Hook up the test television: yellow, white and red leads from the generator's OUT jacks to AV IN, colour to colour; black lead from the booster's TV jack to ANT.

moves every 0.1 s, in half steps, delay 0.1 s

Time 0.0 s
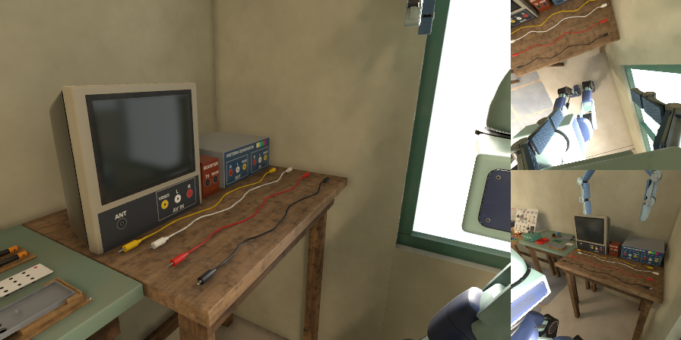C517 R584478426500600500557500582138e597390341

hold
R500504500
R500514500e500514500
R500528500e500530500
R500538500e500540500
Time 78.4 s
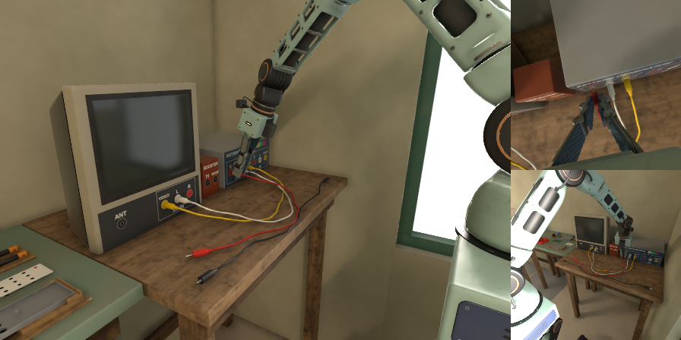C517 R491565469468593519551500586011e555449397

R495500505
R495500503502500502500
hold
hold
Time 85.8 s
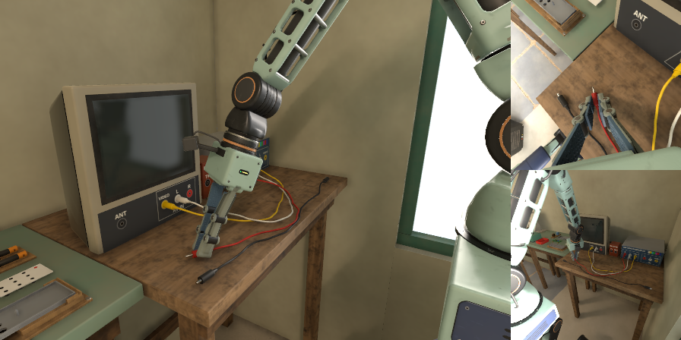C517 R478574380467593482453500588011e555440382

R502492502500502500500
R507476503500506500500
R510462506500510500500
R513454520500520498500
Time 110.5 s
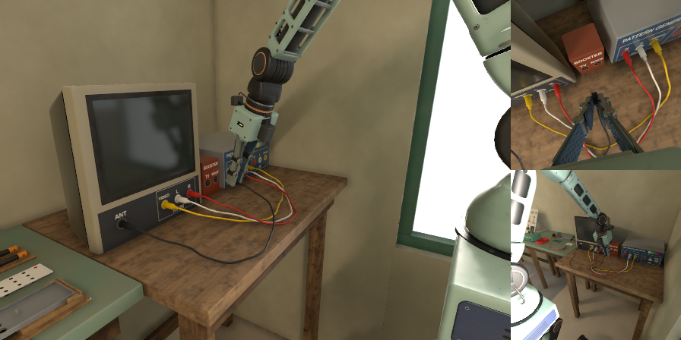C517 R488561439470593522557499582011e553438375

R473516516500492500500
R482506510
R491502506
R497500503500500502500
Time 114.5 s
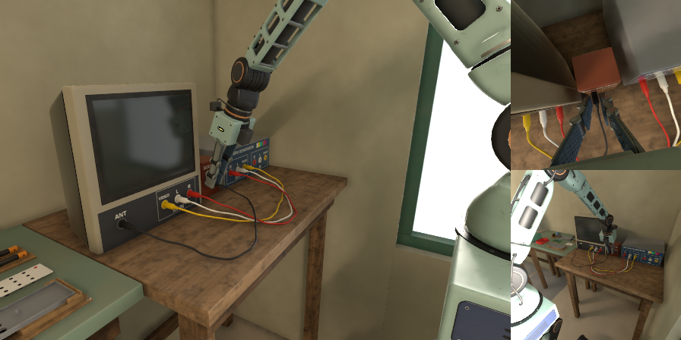C517 R475564447467592519551500586022e546446384

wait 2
R502496498
R505490497
R513480493
R520470489500500498540
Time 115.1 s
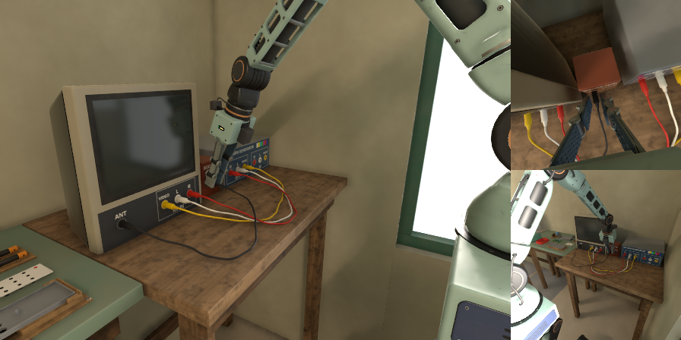C517 R476563447467592519551500586022e547445383

R531454483
R542444476
R551436472
R558436467
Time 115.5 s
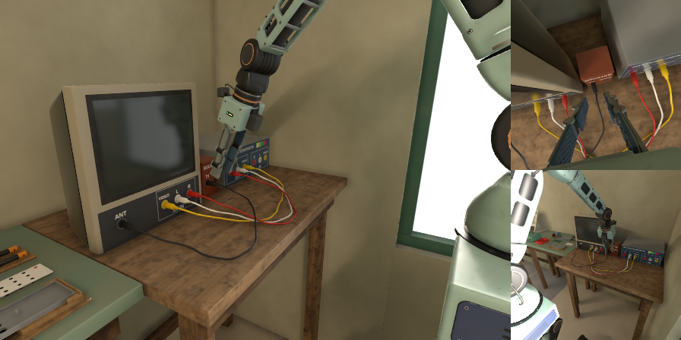C517 R482554443468593519551500586044e554438377

R564436463
R564438465
R555446469
R544458476
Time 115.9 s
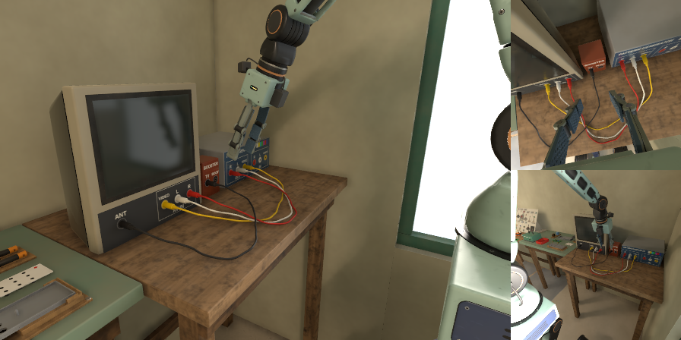C517 R496540435467592520551500586062e568430365

R528474486
R515488493
hold
hold
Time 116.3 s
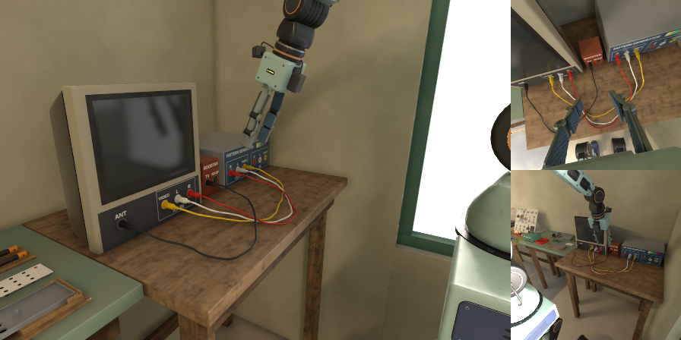C517 R502533431468593519551500586062e575427359

hold
hold
R500498500
hold
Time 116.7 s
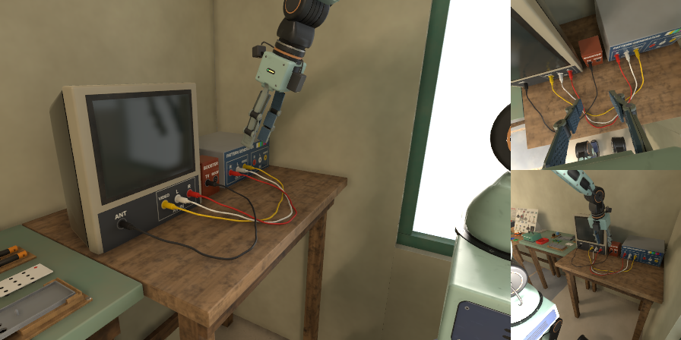C517 R503533431468593519551500586062e575427359

hold
hold
hold
hold
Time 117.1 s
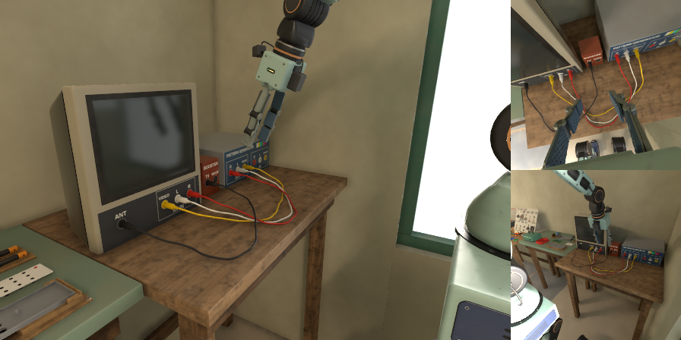C517 R503533431468593519551500586062e575427359

hold
hold
hold
hold
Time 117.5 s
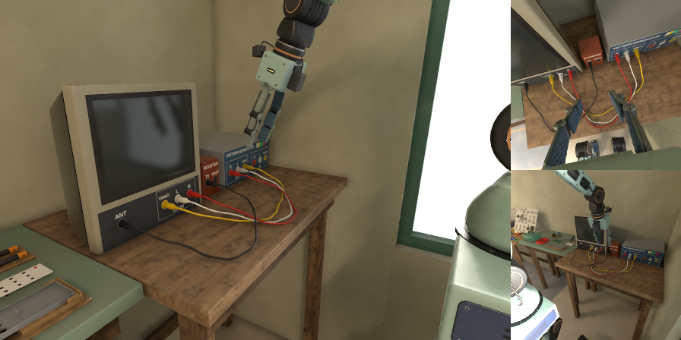C517 R503533431468593519551500586062e575427359

done
